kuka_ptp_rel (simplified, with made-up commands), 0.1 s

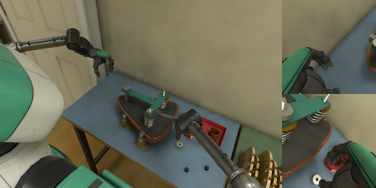R joints 122 71 -124 123 61 -50 51, 492 -233 897, -1 -1 -100, 98 21 -1, 40, tips 15 20 124, 24 74 126, 6 74 125, -10 40 66, -22 39 59. L joints 101 62 -85 112 70 -68 41, 543 193 998, 0 0 -100, -97 23 0, 50, tips 15 -14 124, 24 -79 126, 7 -79 125, -10 -40 66, -22 -39 60. Torso joints 225. Base. Camera 37 -315 1514, 63 37 -69, 53 -85 2

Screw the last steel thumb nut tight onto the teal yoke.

R: PTP_REL {A1 -2.72, A2 0.41, A3 0.68, A4 -1.58, A5 0.73, A6 3.02, A7 -4.57}
R: GRIP(40.2)
L: GRIP(50.0)
